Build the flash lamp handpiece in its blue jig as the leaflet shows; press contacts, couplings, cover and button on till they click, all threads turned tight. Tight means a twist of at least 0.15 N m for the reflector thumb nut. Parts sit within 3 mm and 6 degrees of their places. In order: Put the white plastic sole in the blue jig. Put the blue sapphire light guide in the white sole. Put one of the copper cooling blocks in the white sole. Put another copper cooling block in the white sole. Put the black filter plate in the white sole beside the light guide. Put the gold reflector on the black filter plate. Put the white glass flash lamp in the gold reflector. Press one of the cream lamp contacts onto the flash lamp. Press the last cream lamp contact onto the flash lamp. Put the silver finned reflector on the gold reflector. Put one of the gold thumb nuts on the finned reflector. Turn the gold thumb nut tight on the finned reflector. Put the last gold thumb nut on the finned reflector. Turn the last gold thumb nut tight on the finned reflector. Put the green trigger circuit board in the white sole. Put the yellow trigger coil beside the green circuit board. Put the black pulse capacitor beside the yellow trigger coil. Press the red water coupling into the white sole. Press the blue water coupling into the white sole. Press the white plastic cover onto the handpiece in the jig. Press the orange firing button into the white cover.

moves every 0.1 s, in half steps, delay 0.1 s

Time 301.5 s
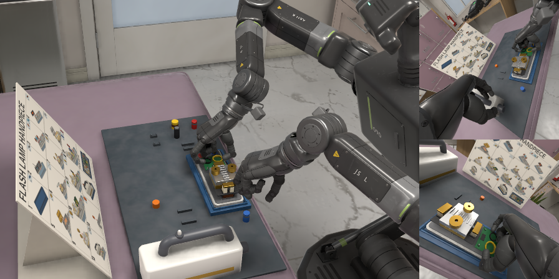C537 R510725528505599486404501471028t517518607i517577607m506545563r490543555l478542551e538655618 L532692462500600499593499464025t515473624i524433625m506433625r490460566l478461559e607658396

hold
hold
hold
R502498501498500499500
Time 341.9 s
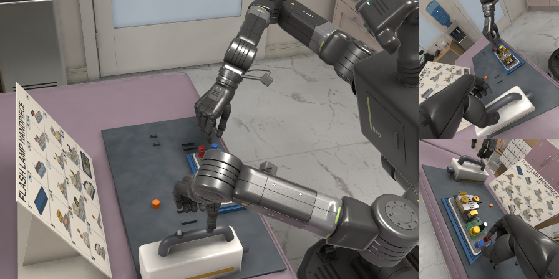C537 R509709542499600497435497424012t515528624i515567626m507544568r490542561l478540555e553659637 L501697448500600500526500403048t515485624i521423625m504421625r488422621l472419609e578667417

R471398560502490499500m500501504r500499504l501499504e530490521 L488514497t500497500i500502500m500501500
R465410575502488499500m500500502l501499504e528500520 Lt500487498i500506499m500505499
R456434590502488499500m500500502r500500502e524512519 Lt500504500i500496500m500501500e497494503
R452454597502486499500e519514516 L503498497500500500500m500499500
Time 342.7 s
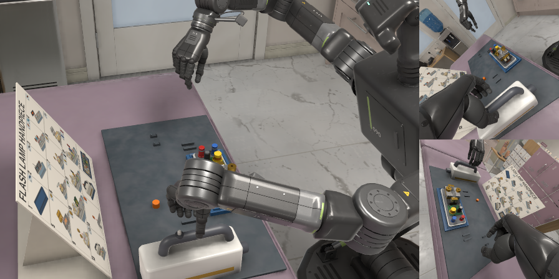C537 R494690572500600499447499415012t515528624i515567626m506543574r490540566l479539559e561661643 L499699448500600500520500402045t515483624i521423625m504423625r488422621l472420609e576667420

R492506523
hold
hold
hold
hold
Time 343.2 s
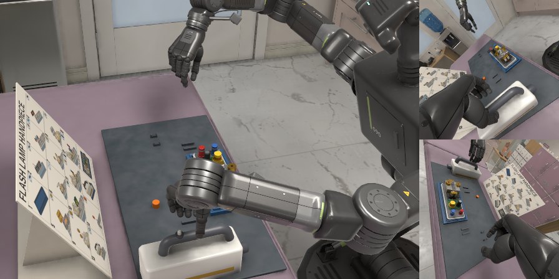C537 R492692576500600500449500414012t515528624i515567626m506543574r490540566l479539560e562663644 L499699448500600499520499402045t515483624i521423625m504423625r488422621l472420609e576667420

hold
R502496499 L503498497
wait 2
L504496499
hold
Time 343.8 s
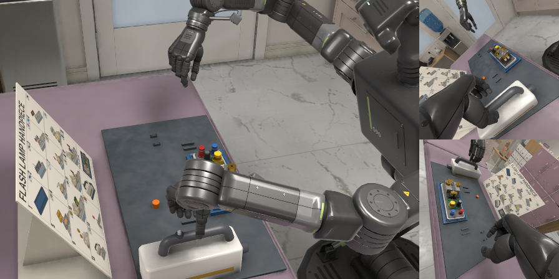C537 R492692576500600500449500414012t515528624i515567626m506543574r490540566l479539560e562663644 L499699447500600499520499402045t515483624i521423625m504423625r488422621l472420609e576667420

hold
L502508499t500497500i500503500m500503500r500503500l500503500
L502518501501498502500t500495500i500504500m500505500r500505500l500505500
L502532501i500504500r500505500l500505500
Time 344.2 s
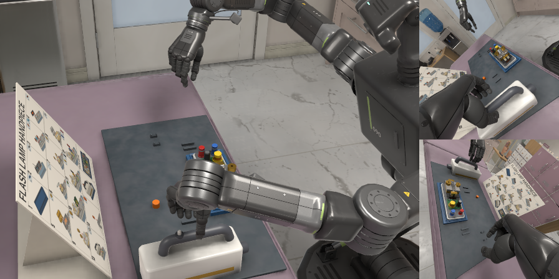C537 R492692576500600500449500414012t515528624i515567626m506543574r490540566l479539560e562663644 L499701448500600500521500402040t515481624i521426625m504426625r488425621l472423609e576668419

L502536499i500504500m500505500r500505500l500505500
L502526499t500497500i500504500m500505500r500505500l500505500
Li500504500m500505500r500505500l500505500
R504496499 Lt500497500i500504500m500505500r500505500l500505500
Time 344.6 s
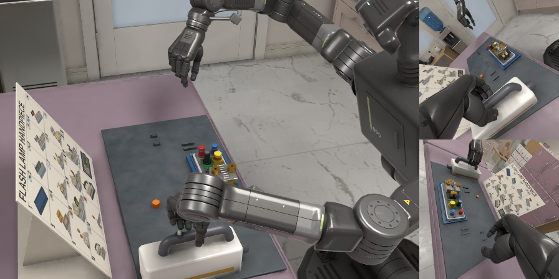C537 R492692576500600500449500414012t515528624i515567626m506543574r490540566l479539560e562663644 L499706447499600500521500402031t516477624i521430625m504432625r488431621l472429609e577671418

Lt499497500i500504500m500505500r500505500l500505500
Li500504500m500505500r500505500l500505500
Lt500497500i500504500m500505500r500505500l500505500
Lt500497500i500504500m500505500r500505500l500505500
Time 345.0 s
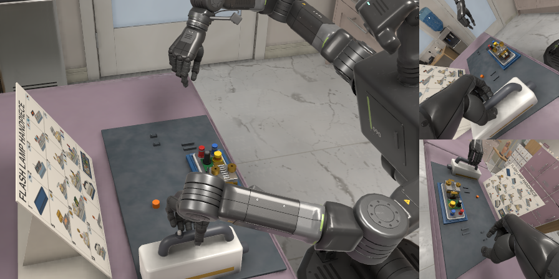C537 R493692576500600500449500414012t515528624i515567626m506543574r490540566l479539560e562663644 L499706448499600500521500402023t515474624i521435625m504437625r488437622l472435609e577671418

Lt500496500i500504500m501500500r500505500l500505500
Lt500496500i500505500m500499500r500505500l501505500
Lt500499500i500499500r500505500l501505500
Lt501488497i500507498m500505499r500502499l500502500
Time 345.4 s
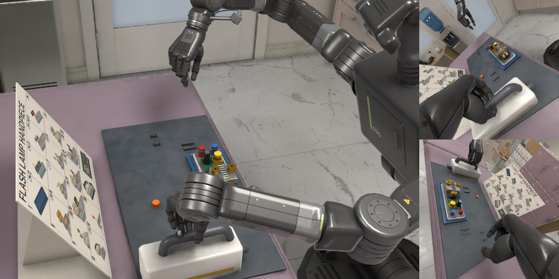C537 R493692576500600500449500414012t515528624i515567626m506543574r490540566l479539560e562663644 L499706448499600500521500402019t515472624i521438626m504438625r487442622l473441609e577671418

Lt503474491i499514495m500509497r500504498
Lt504464484i499520492m500511495r501506498
L502492499t504466484r501505498
L502464499t504466484i499521491m501512495l500502500
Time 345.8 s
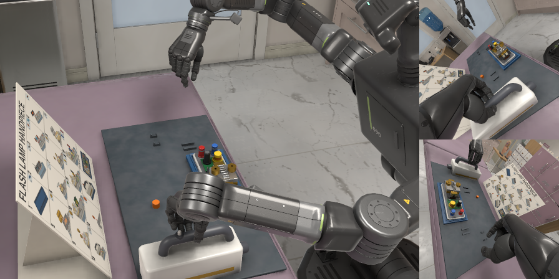C537 R492692576500600500449500414012t515528624i515567626m506543574r490540566l479539559e562663644 L499706447499600500521500402015t516469624i521438625m503440625r488443622l472442609e577671418

L505430505500496500500r501505498
L507408527500484500500e503452503
L512408553500470500500t502466484i501522491r500503499e515452492
L515424573500458500500e521462483
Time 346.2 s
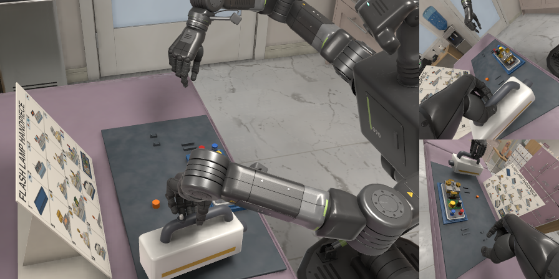C537 R492692576500600500449500414012t515528624i515567626m506543574r490540566l479539560e562663644 L500693451500600500528500404014t517468624i519438625m504441625r488445621l472444609e577665419

L518440584500450500500e521468483
L518454590502446501500e517464490
L518454592502444501500e514450502
R502496499 L519456595502444501500e506446514
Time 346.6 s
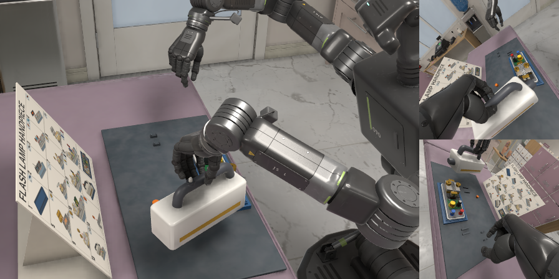C537 R492691576500600500449500414012t515528624i515567626m506543574r490540566l479539560e562663644 L503681470499600499563500422014t517469624i523439625m505441625r488444621l472444609e582655416

L520464593500444500500e499444527
L518472592502444501500e494440538
L518482592502444501500
L518496592502444501500t500466484r501504498
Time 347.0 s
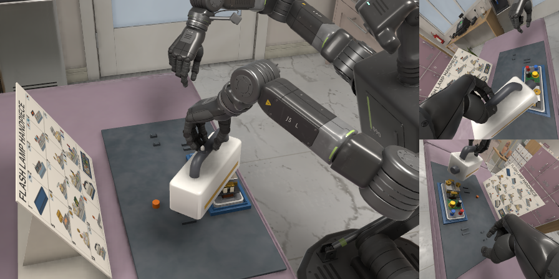C537 R492692576500600500449500414012t515528624i515567626m506543574r490540566l479539560e562663644 L505676487500600499585500447014t517469624i523439625m505441625r488444621l472444609e582646420

L518504592500444500500
L518508592500444500500
L518508590500444500500
L518510586502446501500e480460602
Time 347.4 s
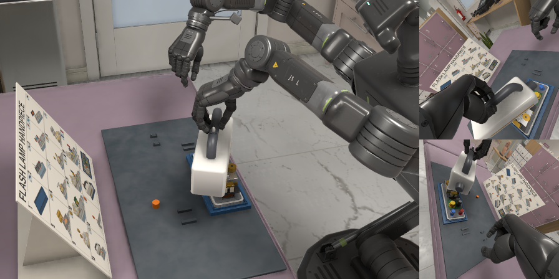C537 R492692576500600500449500414012t515528624i515567626m506543574r490540566l479539560e562663644 L509678508500600499599500488014t516469624i523439625m505440625r488443621l472444609e577633438

L516510577502452501500e485468600
L513514560500464500500e488482582
L510516540500474500500e481504559
L505510520e486512529
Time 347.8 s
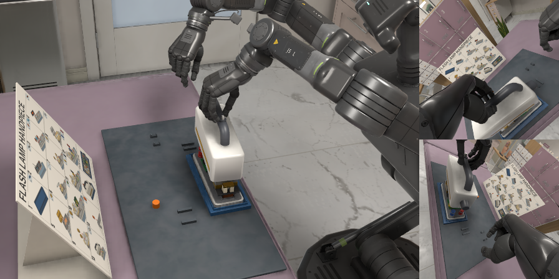C537 R492692576500600500449500414012t515528624i515567626m506543574r490540566l479539560e562663644 L511681521500600499599500515014t516469624i523439625m505440625r488443621l472444609e574629454

L505502505500494500500e492508512
Le497504503
hold
hold
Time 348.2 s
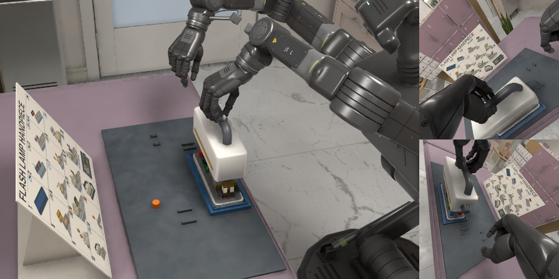C537 R492691576500600500449500414012t515528624i515567626m506543574r490540566l479539560e562663644 L511682522500600499598500518014t516469624i523439625m505440625r488443621l472444609e573630456

L501504498498500499500
L499512496497500497500e486520506
L499526496497500497500e476536504
L501534498e473544499
